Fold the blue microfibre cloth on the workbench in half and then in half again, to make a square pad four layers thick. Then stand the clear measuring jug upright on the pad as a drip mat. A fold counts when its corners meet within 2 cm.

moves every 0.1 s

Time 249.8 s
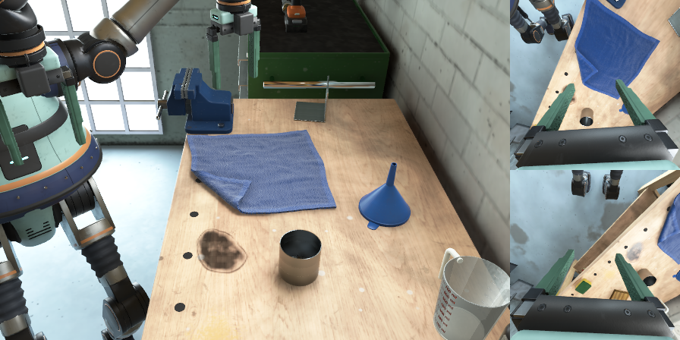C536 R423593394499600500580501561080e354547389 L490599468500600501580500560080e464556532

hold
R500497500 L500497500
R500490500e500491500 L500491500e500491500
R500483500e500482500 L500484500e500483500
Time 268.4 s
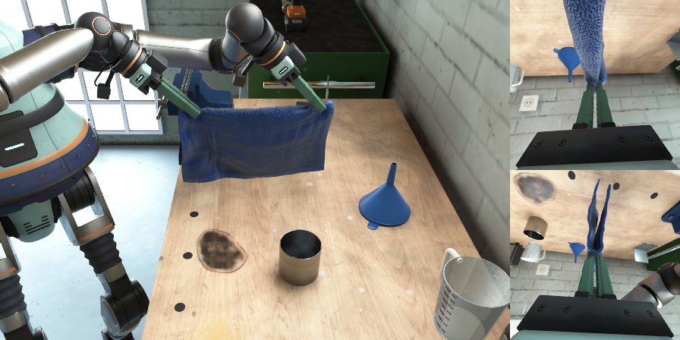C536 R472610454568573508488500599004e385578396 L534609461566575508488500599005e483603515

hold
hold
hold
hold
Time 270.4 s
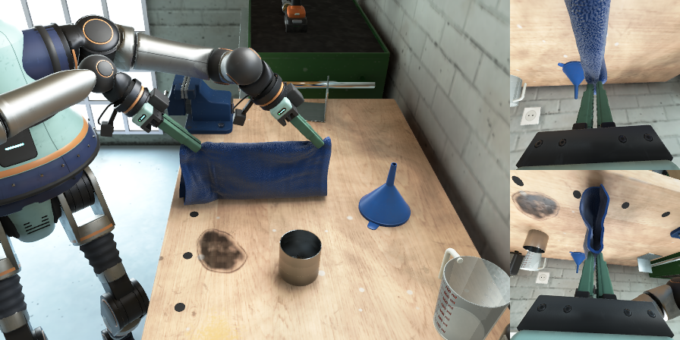C536 R472628448569572508488500599004e383587390 L534628454566575508488500599005e482610514

R501519484 L501520485
R502520481 L502520482
R503521479 L502520479
R503522478 L503520479
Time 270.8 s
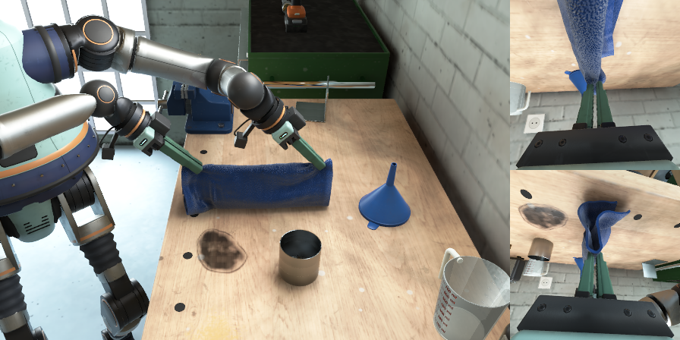C536 R472637441569572509487500599004e380592386 L535636447566575508488500599005e481615508

R503522477e492514490 L503521478
R503522477e492515491 L503521478e498508481
R503521477e492513492 L502520478
R502521478e491512492 L502521479
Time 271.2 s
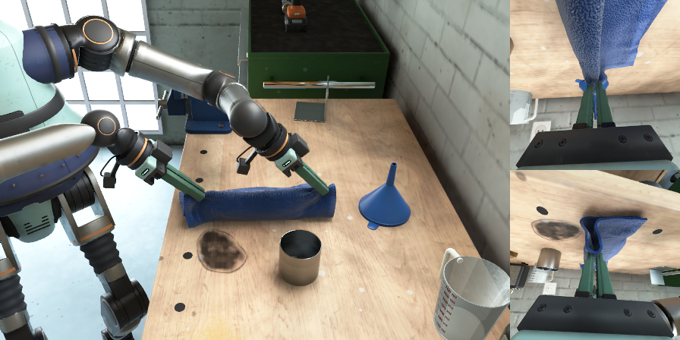C536 R474646430569572509487500599004e376598382 L536645437566575508488500599005e480619500

R502522478 L502521479
R503520480 L502518481
R502516483500501500500 L502515484
R501509490 L501509491
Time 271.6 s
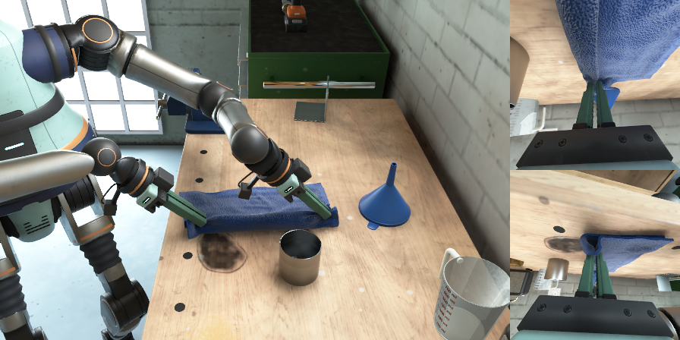C536 R474655422569572508488500599004e373602380 L537654429566575508488500599005e479622492

L500503497
hold
hold
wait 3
R500500501
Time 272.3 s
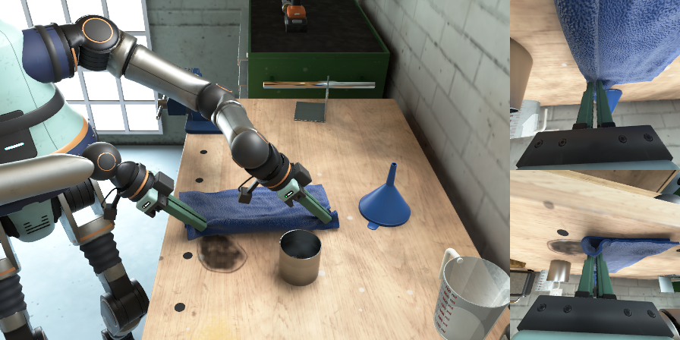C536 R475656421569572508488500599004e373602380 L537654428566575508488500599005e478622491

hold
hold
hold
R501500496 L500500498
R501500491 L501500496
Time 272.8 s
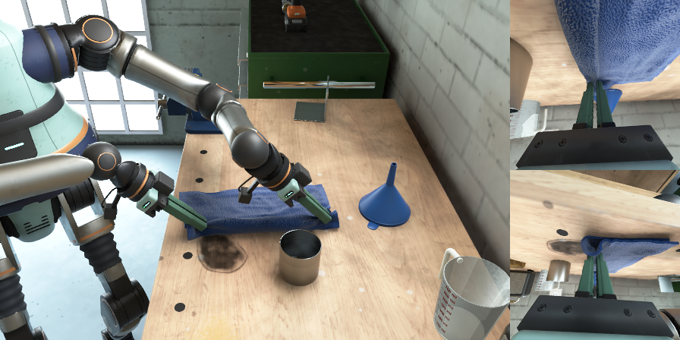C536 R475656421569572508488500599004e373602380 L537654428566575508488500599005e478622491

R501499489 L501500494501500500500
R501499490 L501500495
R501500494
hold
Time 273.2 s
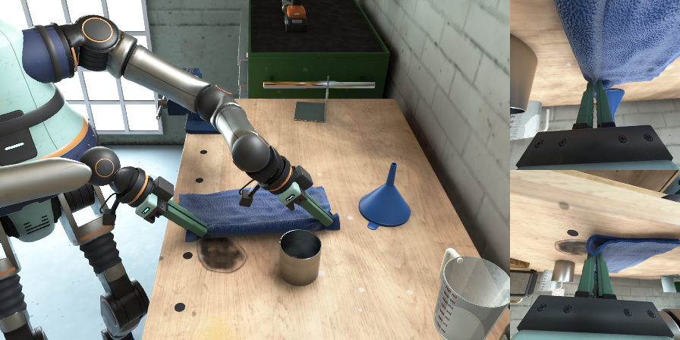C536 R475655417569572508488500599004e372602378 L538654426566575508488499599005e478622489

hold
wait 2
R500499500500499500531 L500499500500500500530
R500498500 L500498500
R500497499 L500497500
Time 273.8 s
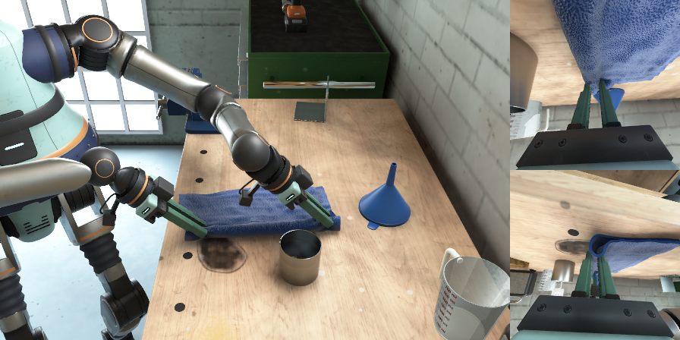C536 R475655417569572509487500599014e372602378 L538654426566575508488500599019e478622489

R500496500 L500496500
R500495500 L500494500
R499492501 L500492500
R496485502500501501500 L499485500500501501500
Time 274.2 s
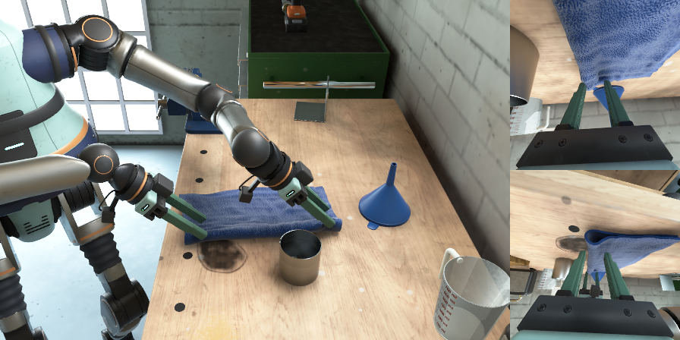C536 R475653417569572509487500599035e372600378 L538651426566575508488500599035e478621488

R491479504499502501504 L497480500501503502505
R479481510499503501500 L493482500502508503500
R467488516500505502505 L489489501503512505509
R458497520501507502500 L487495502503514507500
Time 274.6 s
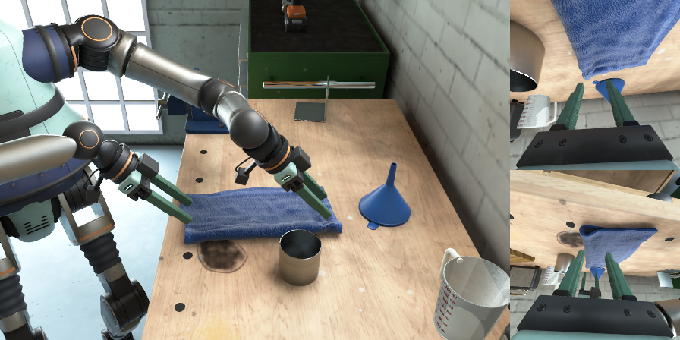C536 R466645421568574505492500600040e370595375 L535644426563577503499497600044e480619491

R456504521500508502500 L486499502504516508505
R461509518500508501500 L485501502504517508500
R468509515500507501500 L485501502504517507504
R482505508 L485501502504516507500
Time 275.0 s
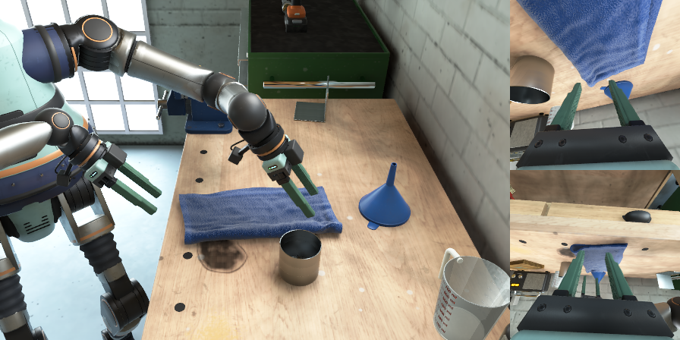C536 R450647429567574497504500600040e367597373 L528644427554584494524492597053e481618497

R494502503 L484501502504516508505
L484502502504517508500e503493511
L485501503504517508504
L485500503504516507500
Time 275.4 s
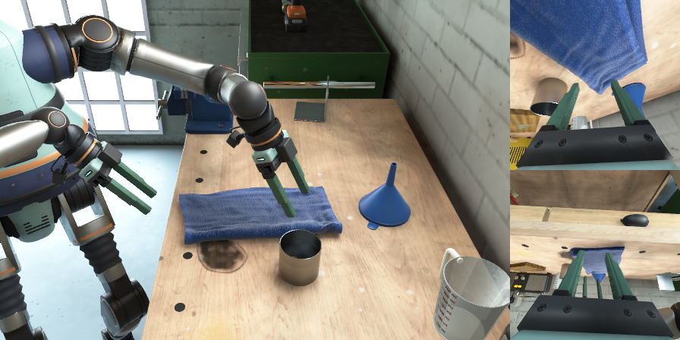C536 R448648429567575497505500600040e368597373 L521645428541590487549490587062e482615502

L484501503504516507505
L484501503504517508500
L484501503504517508504
L484500503504516507500
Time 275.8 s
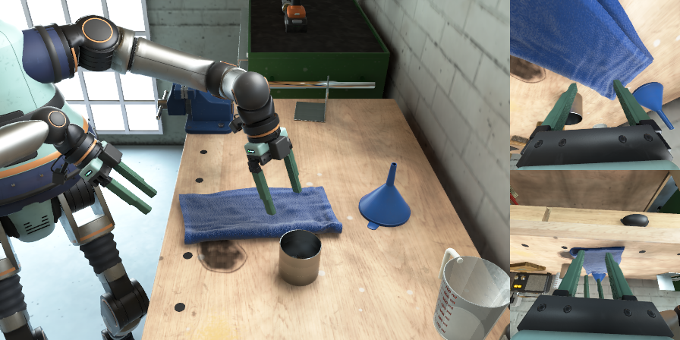C536 R448648429566575497505500600040e368597373 L514645430527595484570492571071e482614504

L483500504504516508505
L484500504504517508500
L485501504504517507504
L486503504504517507500
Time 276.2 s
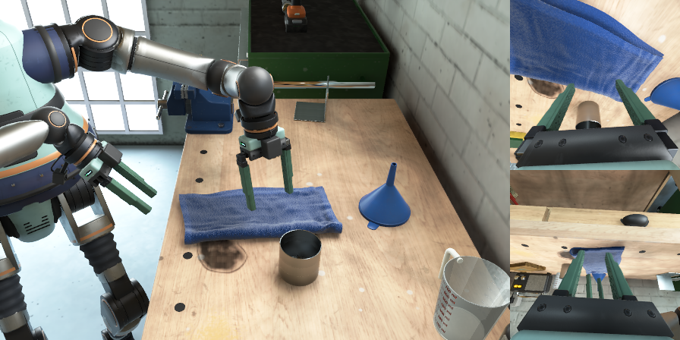C536 R448648429566575497505500600040e368597373 L507645431513598485586496550080e483613505

L488506503503517506500
L492512502502518503500
L496518501501517501500
L499518500501515501500
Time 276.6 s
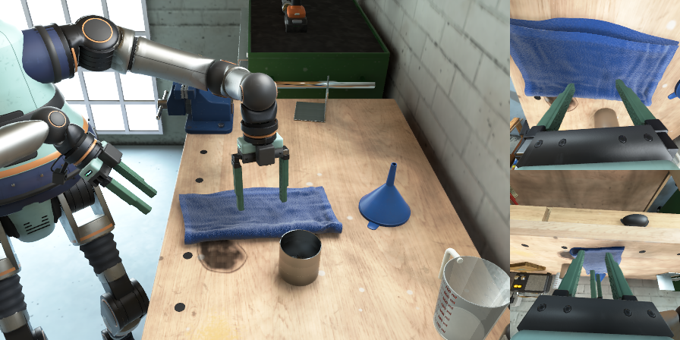C536 R448648430566575497505500600040e368597373 L504650432504599486597500526080e482614505

L500515500500513500500
L500509500
L500503501500502500500
hold
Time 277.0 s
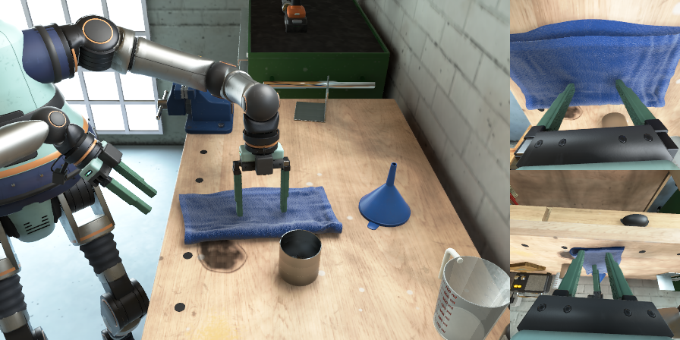C536 R448648430566575497505500600040e368597373 L504655432502599486599500514080e482615506

hold
hold
hold
R500501500
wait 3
L499501500
